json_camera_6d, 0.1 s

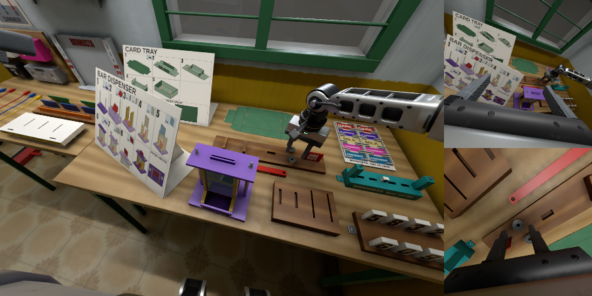R 258 12 588, 0 66 75, -81 -44 39, 44. L -278 -126 217, 50 -21 84, 87 17 -47, 110. Base. Camera 526, 0 -66 -75
{"right": {"position": [0.258, 0.012, 0.588], "rotation": [-0.590, 0.606, -0.533, -0.807, -0.442, 0.392], "gripper": 0.044}, "left": {"position": [-0.278, -0.126, 0.217], "rotation": [0.049, -0.963, -0.265, 0.866, 0.173, -0.469], "gripper": 0.110}, "base": [0.000, 0.000, 0.000]}

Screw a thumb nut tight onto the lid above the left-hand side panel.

{"right": {"position": [0.257, 0.015, 0.592], "rotation": [-0.591, 0.606, -0.532, -0.806, -0.443, 0.392], "gripper": 0.044}, "left": {"position": [-0.278, -0.126, 0.217], "rotation": [0.049, -0.963, -0.265, 0.866, 0.173, -0.469], "gripper": 0.110}, "base": [0.000, 0.000, 0.000]}
